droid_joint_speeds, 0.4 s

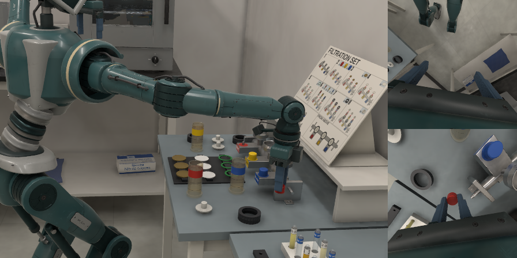R joints 85 95 -92 62 -86 84 -140, 283 -718 842, 0 0 -100, 96 30 0, 24. L joints 144 48 -103 115 -46 101 -113, 308 185 1120, 0 0 -100, 0 100 0, 110. Torso joints 306. Base. Camera -724 -1324 1391, 69 64 -33, 69 -72 5

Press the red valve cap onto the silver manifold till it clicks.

[0.16, -0.08, 0.43, 0.44, -0.23, 0.53, 0.48, 1.00, 0.00, 0.00, 0.00, 0.00, 0.00, 0.00, 0.00, 0.00, 0.000, 0.000, 0.000, 0.000]
